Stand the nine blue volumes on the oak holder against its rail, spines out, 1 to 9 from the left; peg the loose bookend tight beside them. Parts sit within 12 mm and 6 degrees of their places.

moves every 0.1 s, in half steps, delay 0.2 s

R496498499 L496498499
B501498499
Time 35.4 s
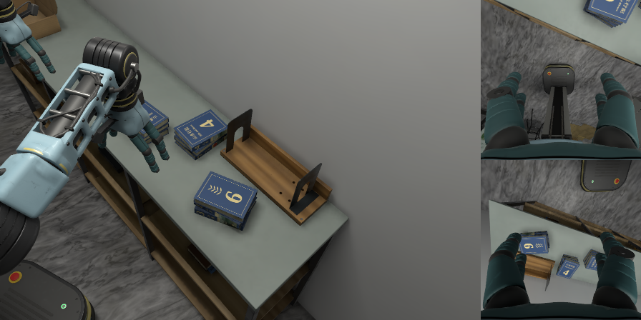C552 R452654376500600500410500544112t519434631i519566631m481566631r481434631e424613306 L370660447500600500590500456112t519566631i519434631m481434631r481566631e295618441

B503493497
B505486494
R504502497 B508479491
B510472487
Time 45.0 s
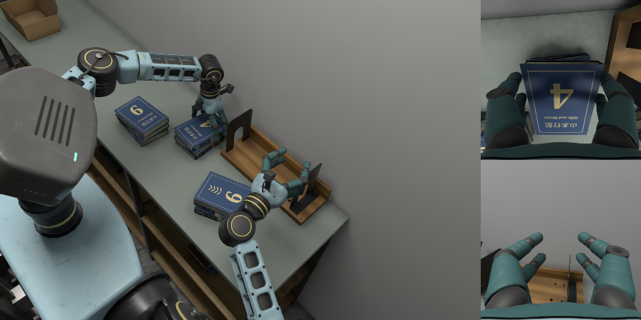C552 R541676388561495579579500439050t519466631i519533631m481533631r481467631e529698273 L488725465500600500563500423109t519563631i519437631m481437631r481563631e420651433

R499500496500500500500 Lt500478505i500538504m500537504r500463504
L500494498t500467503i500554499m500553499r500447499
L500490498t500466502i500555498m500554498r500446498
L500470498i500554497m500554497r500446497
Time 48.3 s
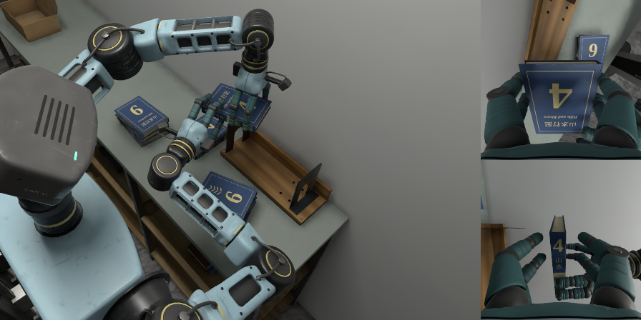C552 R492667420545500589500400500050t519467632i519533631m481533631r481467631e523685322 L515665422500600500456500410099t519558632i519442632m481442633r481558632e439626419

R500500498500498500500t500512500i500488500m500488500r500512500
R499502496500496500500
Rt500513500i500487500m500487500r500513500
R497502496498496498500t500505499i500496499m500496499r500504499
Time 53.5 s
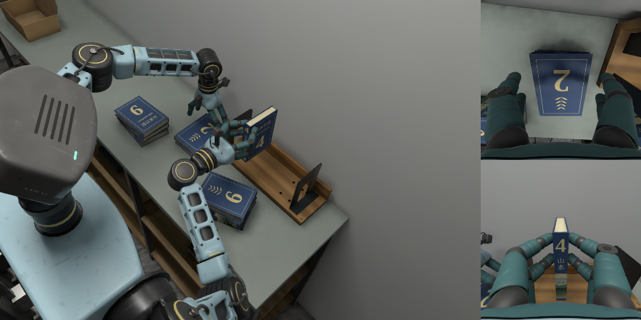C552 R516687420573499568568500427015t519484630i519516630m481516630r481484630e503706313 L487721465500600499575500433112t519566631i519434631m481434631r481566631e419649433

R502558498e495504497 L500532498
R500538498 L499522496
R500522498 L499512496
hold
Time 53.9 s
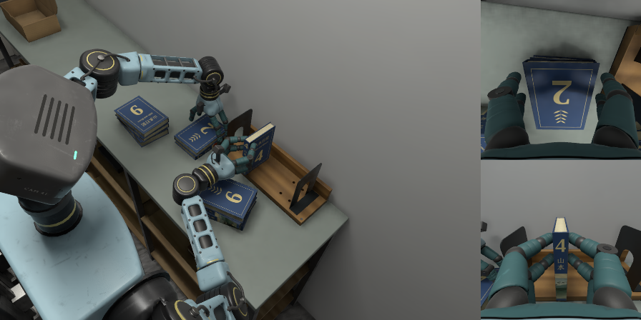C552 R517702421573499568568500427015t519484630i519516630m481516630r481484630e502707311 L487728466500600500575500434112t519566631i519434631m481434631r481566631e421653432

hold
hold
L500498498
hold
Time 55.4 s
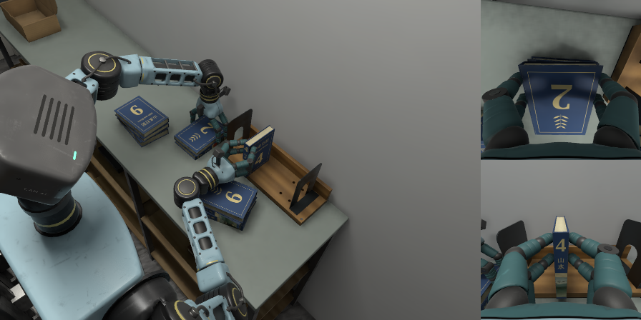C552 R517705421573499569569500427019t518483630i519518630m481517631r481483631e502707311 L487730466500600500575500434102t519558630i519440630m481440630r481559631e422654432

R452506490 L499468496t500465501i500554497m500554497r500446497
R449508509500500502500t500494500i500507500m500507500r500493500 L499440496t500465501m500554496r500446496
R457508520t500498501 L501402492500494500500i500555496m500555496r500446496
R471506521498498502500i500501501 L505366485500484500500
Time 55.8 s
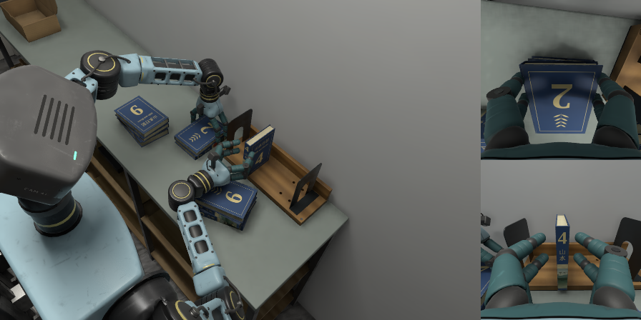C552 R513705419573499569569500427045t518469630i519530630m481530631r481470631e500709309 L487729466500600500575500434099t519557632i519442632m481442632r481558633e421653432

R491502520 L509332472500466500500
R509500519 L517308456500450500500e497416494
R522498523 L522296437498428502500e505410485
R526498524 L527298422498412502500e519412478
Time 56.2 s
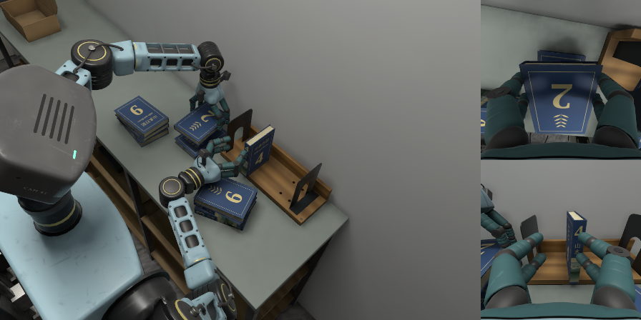C552 R507707422573500569569500427050t518467631i519533631m481533631r481468631e496708313 L488711465501600500580500439099t519557632i519442632m481442632r481558633e418645433

R522500521 L531318409498400502500e528418473
R514500512 L536346402498394500500e531428470
L537386398500392500500e533442470
R499498496 L537420398500390500500e534454472
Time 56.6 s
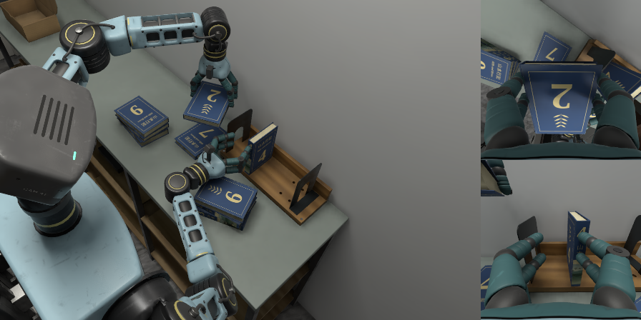C552 R511707426572500569569500428050t518467631i519533631m481533631r481467631e496706316 L492681454500600500598500478099t519557632i519442632m481442632r481558633e419631431

R489498482502500502500 L537454398498390502500e530466472
R478498467505498505500e504510479 L534476405498392500500
R478498455513496516500 L530490418498396500500
R485498448524494530500 L525496431498404500500
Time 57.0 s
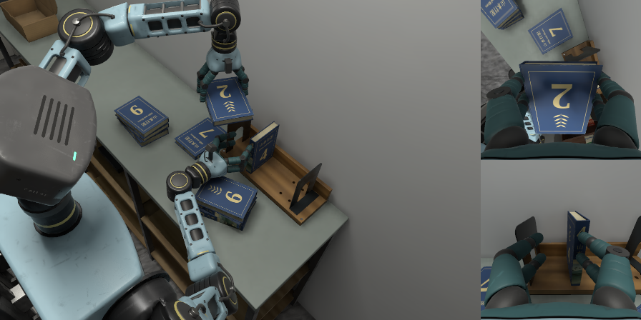C552 R511707426572500569569500428050t518467631i519533631m481533631r481467631e496706316 L498666439500600501593499536099t519557632i519442632m481442632r481558633e423623427

R494498442537490550500 L519496448498418500500
R503492435550486566500e519528420 L512498463498434500500
R510474429558484577500e525524408 L506498477500456500500
R513446425563482584500e524520406 L502498487500474500500
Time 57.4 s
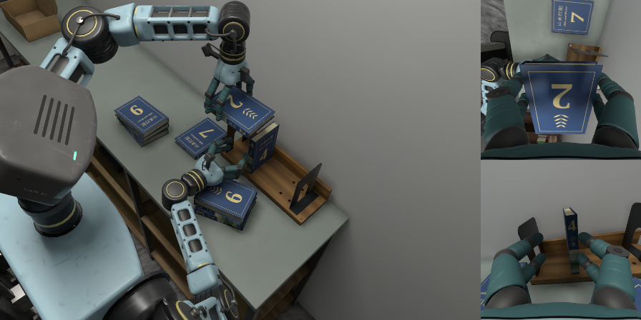C552 R508707419570503572570518431050t518467631i519533631m481533631r481467631e497709308 L502665428500600500561500579099t519557632i519442632m481442632r481558633e426620424

R515408424566482588500e519514411
R513376425566482588500e513508425
R513352433566482588500e507504448
R510342443565482584500e499504474
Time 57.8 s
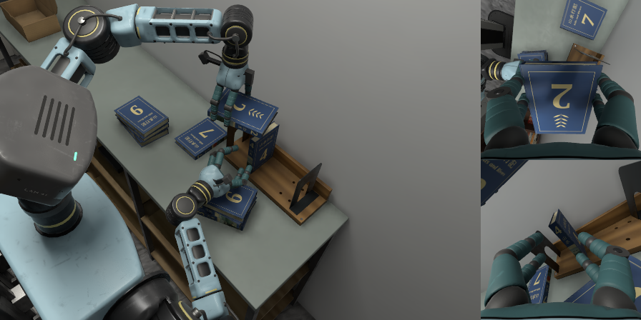C552 R510701408560508580556566451050t518467631i519533631m481533631r481467631e501713294 L503665425500600500545500589099t519557632i519442632m481442632r481558633e427619423

R510356462558484575500e494502499
R509378480549486562500e491502518
R513416504536490544500e495498531 L498498498500500498500
R516450524523494526500e498494537
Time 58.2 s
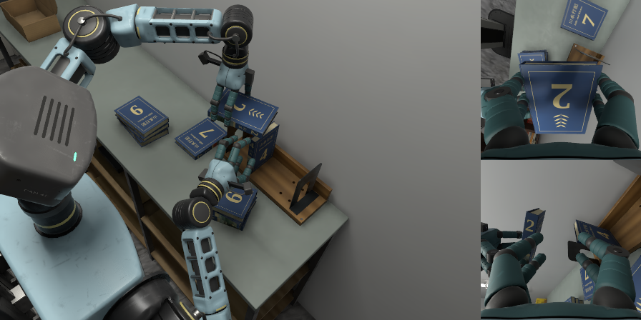C552 R512678399549505587520597484050t518467631i519533631m481533631r481467631e501714288 L503665425499600500544500590099t519557632i519442632m481442632r481558633e427619423

R520476535513498514500e505492538
R519490539505500505500
R515496530
R509498519
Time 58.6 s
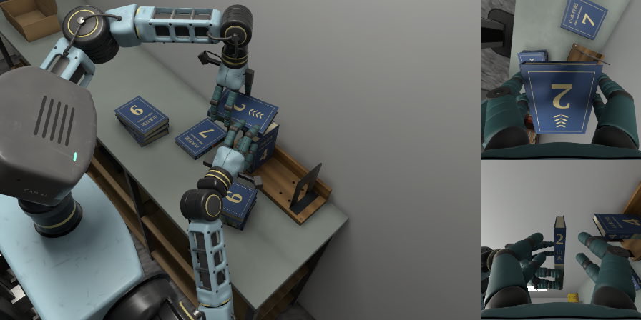C552 R514667402544500590501600500050t518467631i519533631m481533631r481467631e501713293 L503665425500600500544500590099t519557632i519442632m481442632r481558633e427619423

hold
R500498502
hold
L500496498
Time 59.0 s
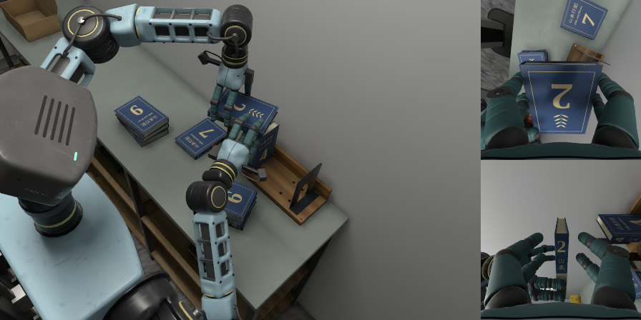C552 R516667406544500590500600500050t518467631i519533631m481533631r481467631e502712296 L503665426500600500544500590099t519557632i519442632m481442632r481558633e427619423

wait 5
R495498497
hold
hold
hold
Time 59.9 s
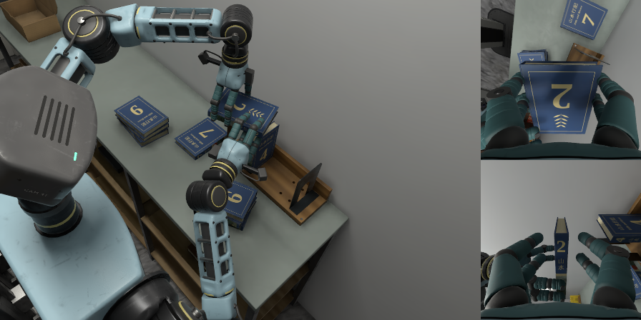C552 R516667406544500590500600500050t518467631i519533631m481533631r481467631e502712296 L503665426500600500544500590099t519557632i519442632m481442632r481558633e427619423

hold
Rt500512500i500488500m500488501r500512501
R498500498
Rt500512500i500487500m500488500r500512500
R496502501i500493499
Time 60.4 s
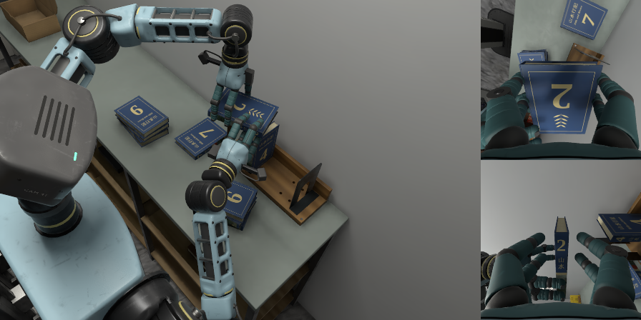C552 R516667406544500590500600500039t518473631i519528632m481528631r481472631e502712296 L503665426500600500544500590099t519557632i519442632m481442632r481558633e427619423

R496500499502500502500t500506499i500492498m500492498r500508498
Rt500505500i500495500m500495500r500505500
Rt500503500i500498500m500497500r500503500
Rt500505498i500493497m500493497r500508497
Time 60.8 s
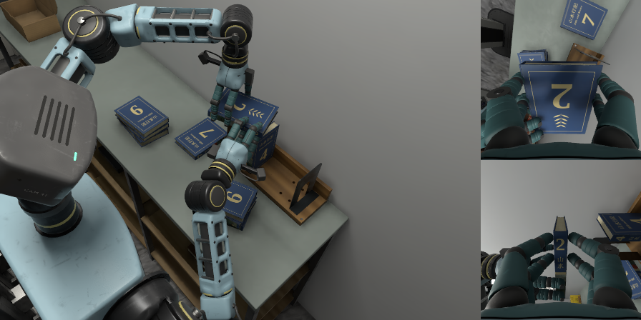C552 R515667407544500590500600501018t518483631i519517630m481517631r481483631e501712296 L503665426500600500544500590099t519557632i519442632m481442632r481558633e427619423

R500500498t500510495i500484493m500484493r500516493
Rt500513494i500480491m500479491r500520491
Ri500480491m500480491
Rr500519491
Lt500474502i500542500m500542500r500459500
Lt500491502i500514503m500514503r500486503
L497490496t500501500i500499500m500499500r500501500
R498498498498502498500 L497472496t500503500i500497500m500497500r500503500
R498498498497502496500 L498456498t500504500i500497500m500497500r500503500
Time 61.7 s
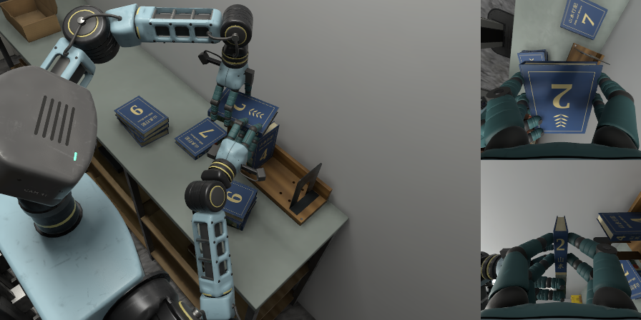C552 R515667407544499590499600501013t518485630i519515630m481515630r481485630e501713296 L503665426500600500544500590101t519558632i519441632m481441632r481559633e427619423

R495494505492504487500 L491454508500498500500
R492490510483504474500 L483468521500496500500t500503500i500498500m500497500r500503500
R487488520470508458500 L464492551500482502500t500503500i500498500m500497500
R483486531458512442500 L445518581500466500500t500502499i500498499m500498499r500503499
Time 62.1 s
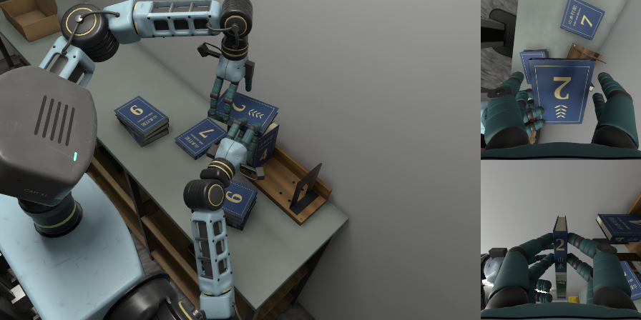C552 R515667407546501589503600498013t518485630i519515630m481515630r481485630e501712297 L503659426500600500544500590109t519563632i519437632m481437632r481562632e427618422

R479484540449514430500 L427556608500442500500t500502499i500498499m500498499
R472482548444516422500 L416594624500424500500r500502499
R470482552441516419500 L416632624500410502500
R471484554439518417500e518436590 L422658613500404502500i500499500e443558536
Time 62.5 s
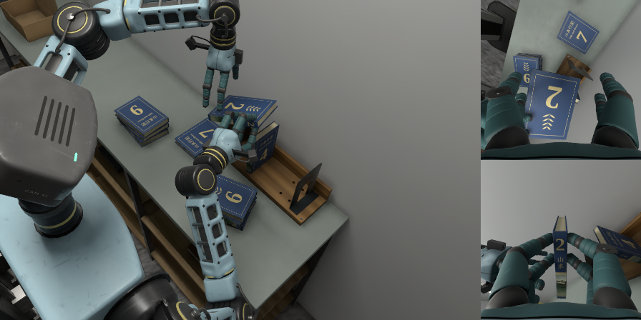C552 R513666412552505585532591475013t518485630i519515630m481515630r481485630e505708306 L495663439500600500525500597112t519565631i519435631m481435631r481565632e421619426

R472488551439518417500e513432585 L439674584502402502500e460560527
R472492550439518417500e507432578 L457678556502402502500e479558522
R475494543442516421500e501438567 L476664526502406500500
R480494538447514428500e498446557 L488644510502414500500
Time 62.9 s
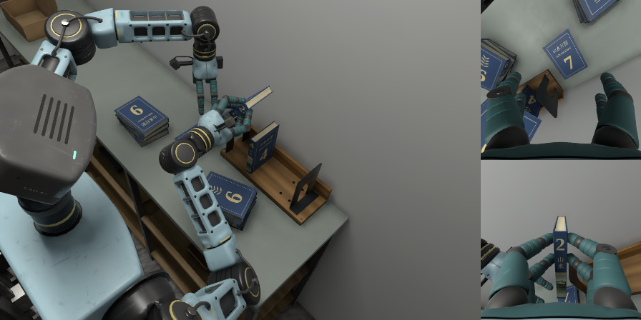C552 R509664421563507577562555445013t518485630i519515630m481515630r481485630e508699320 L484688457500600499473501596112t519566631i519434631m481434631r481566631e412628432

R485496529457512440500e497456543 L494610501502434500500
R487496520468508457500 L497576496502454500500
R492498510481504473500 L499540496502474500500
R494498503489502486500
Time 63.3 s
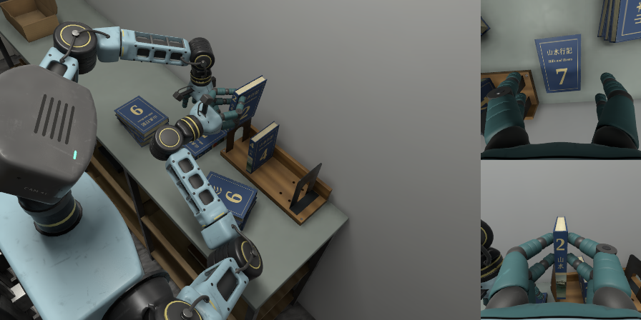C552 R506663428571502570570512429013t518485630i519515630m481515630r481485630e508690329 L481710459500600500435500576112t519566631i519434631m481434631r481566631e411636434

R498498498
L499500496
hold
hold
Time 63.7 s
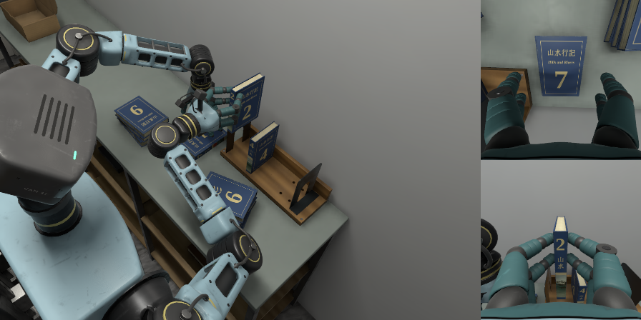C552 R505663429572501569569500428013t518485630i519515630m481515630r481485630e507688332 L481714459500600500429500570112t519566631i519434631m481434631r481566631e412638434

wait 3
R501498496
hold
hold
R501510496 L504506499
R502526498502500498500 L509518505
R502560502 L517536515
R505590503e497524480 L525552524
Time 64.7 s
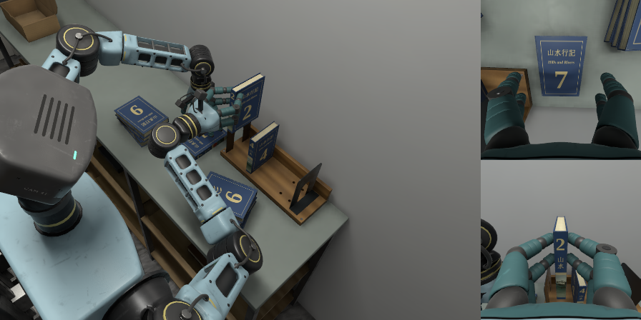C552 R505664429572501569569500428013t518485630i519515630m481515630r481485630e507688331 L481714459500600500429500570112t519566631i519434631m481434631r481566631e412638434

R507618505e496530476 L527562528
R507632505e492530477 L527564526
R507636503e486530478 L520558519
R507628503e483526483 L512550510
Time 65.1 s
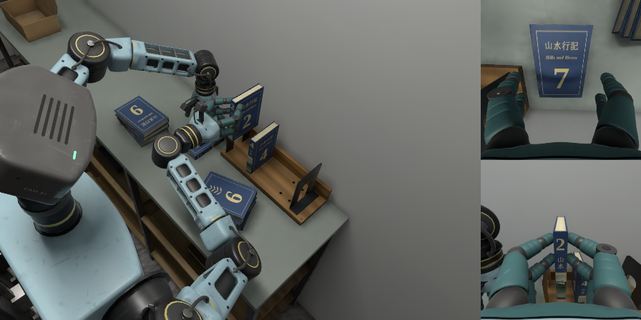C552 R506676430572500569569500428013t518485630i519515630m481515630r481485630e507691329 L485721463499600500429500570112t519566631i519434631m481434631r481566631e418643433

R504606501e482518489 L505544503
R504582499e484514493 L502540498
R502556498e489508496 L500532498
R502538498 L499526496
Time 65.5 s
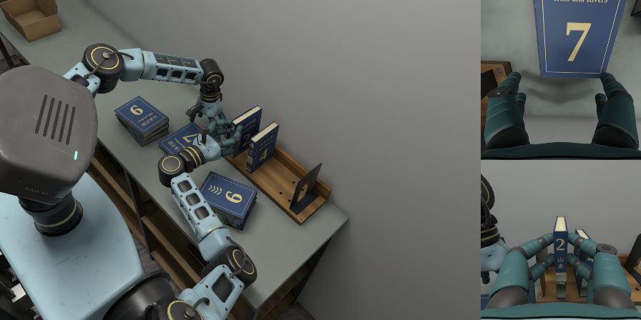C552 R507696431572499569569500428013t518485630i519515630m481515630r481485630e504696326 L487730466499600500429500570112t519566631i519434631m481434631r481566631e424649432

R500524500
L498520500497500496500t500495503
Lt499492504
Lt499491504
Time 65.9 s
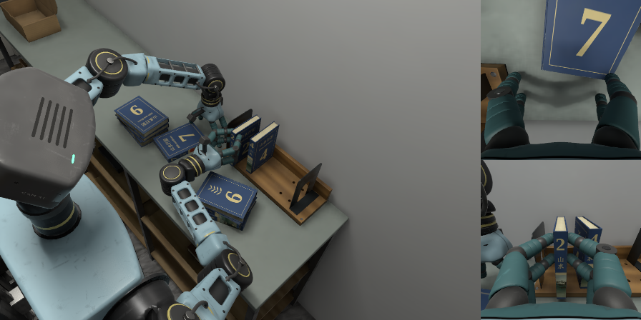C552 R507704430572499569569500428013t518485630i519515630m481515630r481485630e503697325 L488733465498600502429497570112t519572628i519434631m481434631r481566631e426650431

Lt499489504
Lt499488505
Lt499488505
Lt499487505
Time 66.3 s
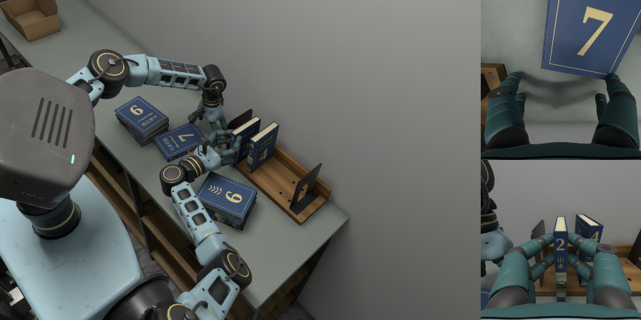C552 R507705430572500569569500428013t518485630i519515630m481515630r481485630e502697325 L488733465497600502428496570112t519571629i519434631m481434631r481566631e427651430

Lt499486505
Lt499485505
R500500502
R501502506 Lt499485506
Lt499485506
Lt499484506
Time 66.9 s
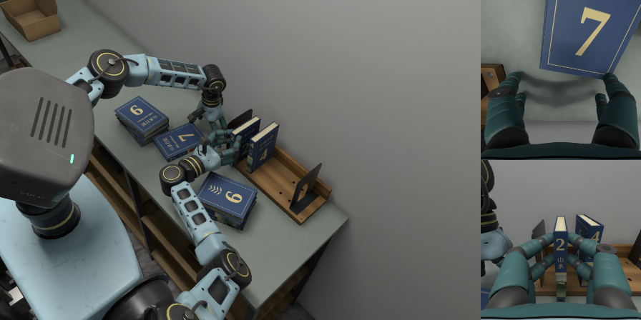C552 R507705431572500569569500428013t518485630i519515630m481515630r481485630e502697325 L487733466496600503428495570112t519569630i519434631m481434631r481566631e427651430

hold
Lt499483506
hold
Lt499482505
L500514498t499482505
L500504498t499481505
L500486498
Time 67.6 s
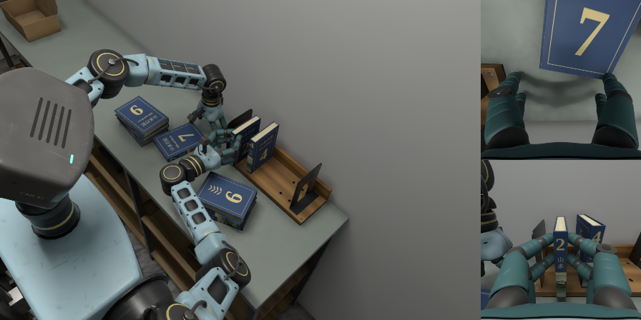C552 R507705431572500569569500428013t518485630i519515630m481515630r481485630e502697326 L487733466496600503428495570112t519568631i519434631m481434631r481566631e427650430

L500458498
L497432494
L486416488t500494502
L476414480t501510498
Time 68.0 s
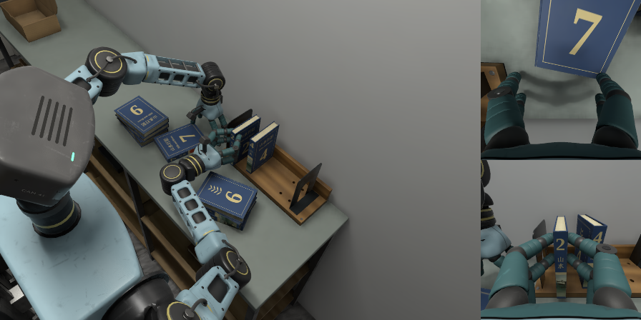C552 R507705432572500569569500428013t518485630i519515630m481515630r481485630e502697326 L487731466497600502429497570106t518556634i519434631m481434631r481566631e425649431

L469436471t501515496
L466460467t501513496
L472480470
L480492477
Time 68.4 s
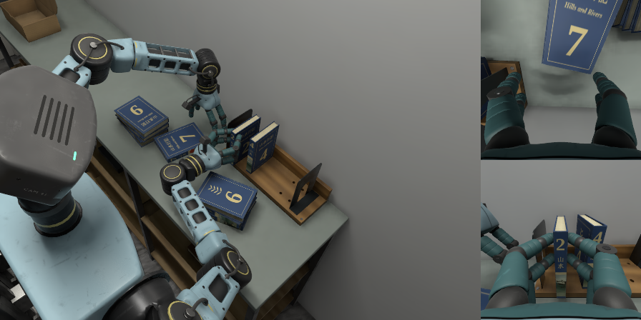C552 R507705432572500569569500428013t518485630i519515630m481515630r481485630e502697326 L485719464500600501429500570109t518559634i519434631m481434631r481566631e417642433

hold
hold
hold
hold
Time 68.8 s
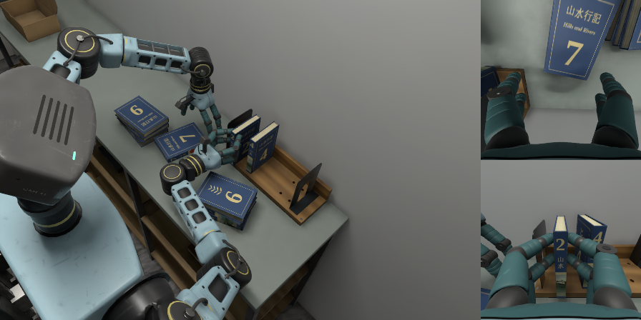C552 R507705432572500569569500428013t518485630i519515630m481515630r481485630e502697326 L481716460500600500429500570112t519565631i519434631m481434631r481566631e412639434

L497500496500502500500
L493506497500508500500
L487514496500518500500
Rt500511496r500520491 L475530494500528500500
L464542492500534500500
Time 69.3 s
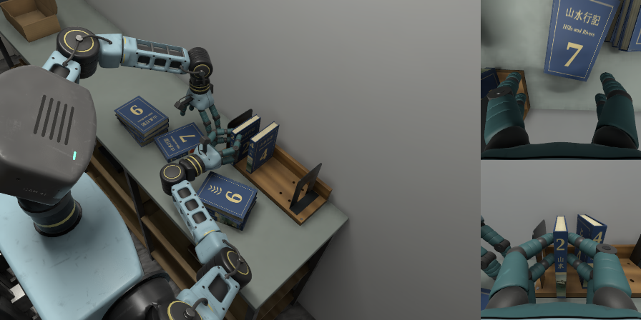C552 R507705432572500569569500428013t518485630i519515630m481515630r481485630e502697326 L480717460500600500430500571112t519565631i519434631m481434631r481566631e411640434

L460550491500530500500
L462552490500520500500
L470550491500512500500
L481546493
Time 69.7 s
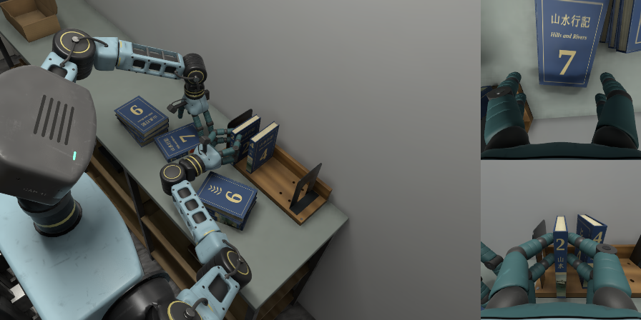C552 R507705432572500569569500428013t518485630i519515630m481515630r481485630e502697326 L476722460500600500442500581112t519565631i519434631m481434631r481566631e408642435

L491542495500502500500e508516501
L495540497e514512500
L500532498
L500522498
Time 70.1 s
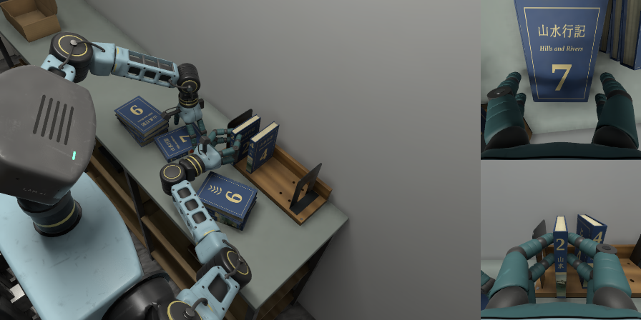C552 R507705432572500569569500428013t518485630i519515630m481515630r481485630e502697326 L472730459500600500446500584112t519565631i519434631m481434631r481566631e406645435

L500512498
hold
hold
hold
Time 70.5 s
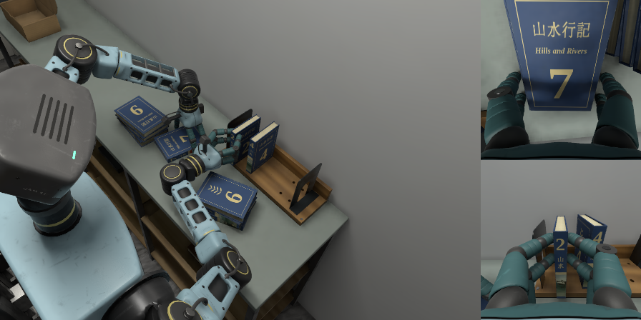C552 R507705432572500569569500428013t518485630i519515630m481515630r481485630e502697326 L472735459500600500446500584112t519565631i519434631m481434631r481566631e407646435

Rt500508497i500485494m500485493r500515493 Lt500495500i500506500m500506500r500494500
R502500498t500503499i500495498m500495498r500505498 Lt500489500i500512500m500512500r500488500
R499500496t500499500i500501500m500501500r500499500 Lt500489500i500511500m500512500
R495500493t500497500i500503500m500503500r500497500 Lt500500501i500504502m500504502r500497502
R484502478t500495500i500505500m500505500r500495500 L499494496t500487504i500524505m500524505r500477505
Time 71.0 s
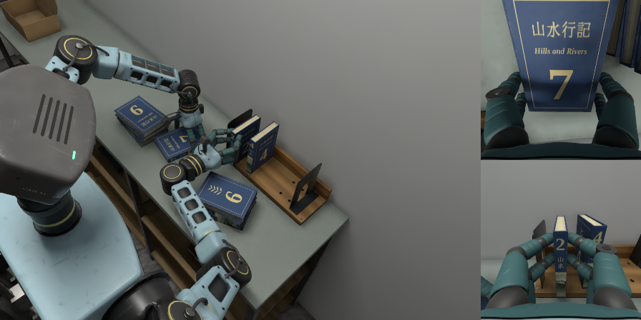C552 R507705432572500569569500428014t518485630i519515630m481515630r481485630e502697326 L472735459500600500446500584105t519560632i519439631m481439631r481561632e407646435

R477502463t500483500i500517500m500517500r500483500 L499486496t500472504i500546502m500546502r500455502
R489506449t500485501i500515501m500515501r500485501 L499466496t500464502i500555498m500555497r500444497
R510508443 L501438496
R522508452t500497500e533512466 L507396493500504500500
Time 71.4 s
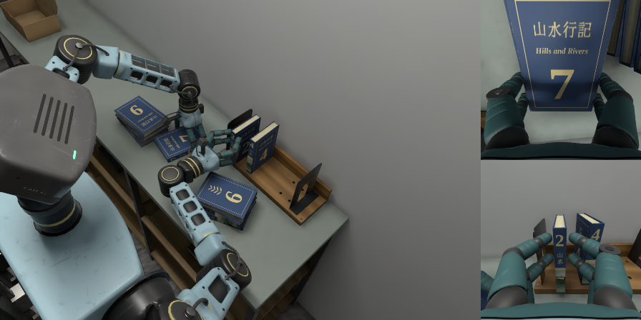C552 R505705430572500569569500428028t518477631i519522630m481522630r481478630e502698324 L472735459500600500446500584100t519559632i519442632m481442632r481559632e407646435

R525506467 L514356487500510500500
R524504488 L528318475500522500500
R523502504 L540294463500532502500
R527500516 L559284445500546502500
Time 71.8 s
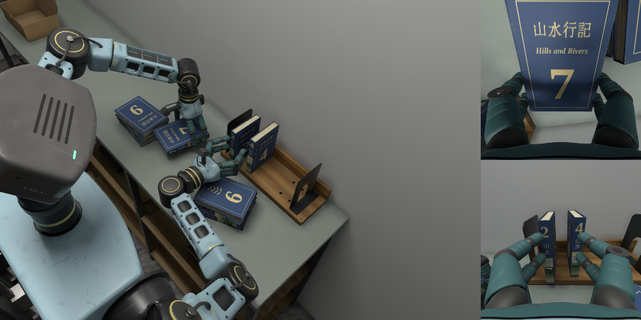C552 R507707422572500570570500428049t518467631i519532631m481532631r481467631e507700318 L473722458501600500447500585100t519558632i519442633m481442632r481558633e404640435

R528500522 L575286430500556502500e560420471
R525498518 L591306417498562502500e581426464
R517498513 L598336410498566500500e594436457
R507498505 L603378405498566500500
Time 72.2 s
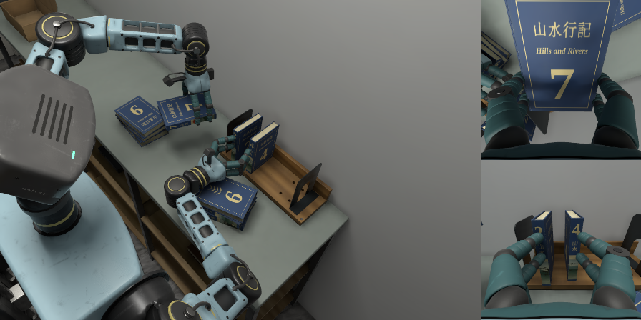C552 R511707424572500569569500428049t518467631i519532631m481532631r481467631e508700319 L481690452500600500466500594100t519558632i519442633m481442632r481558633e406629433

R497498496 L601416405500566500500
R485498484498500498500 L600452408500566500500
R473498474495500495500 L595476415500564500500
R462496466489498484500e504504489 L582490423500558500500
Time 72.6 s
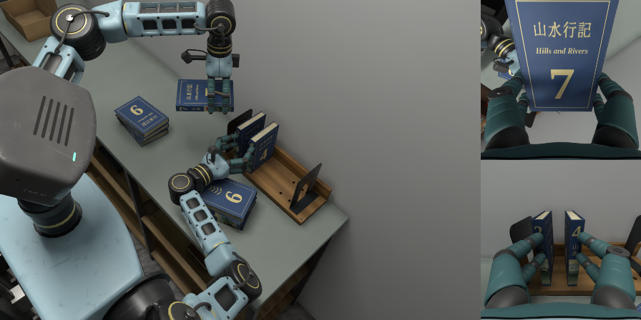C552 R513707426572500569569500428049t518467631i519533631m481533631r481467631e508699320 L496668438500600500501500600099t519558632i519442633m481442632r481558633e421620426

R455492465478494469500e512498490 L568494433500550500500
R452476468465490449500e525490494 L548498451500538498500
R448456470452486433500e536482496 L533498466500526498500
R444426471442484421500e547470500
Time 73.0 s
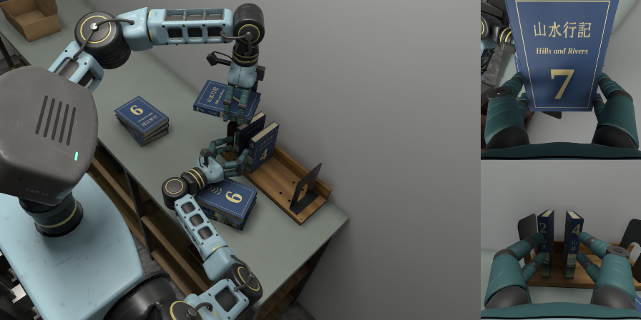C552 R508707422571499570570491429049t518467631i519533631m481533631r481467631e508700318 L510665426499600500533500594099t519558632i519442633m481442632r481558633e435620419

R442404470436482414500e556458505 L507498491500508500500
R442384470436480410500e559444514
R442374470436480410500e560432520 L499498496
R448372470436480410500e557420527
